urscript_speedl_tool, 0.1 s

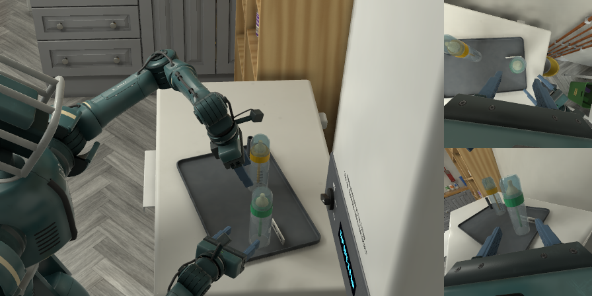R 61 1336 1219, 52 23 82, 84 0 -54, 71. L 72 1186 1298, 41 91 3, 5 1 -100, 65. Base. Camera 1443, 1 65 76, 100 -1 0

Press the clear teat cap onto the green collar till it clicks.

halt
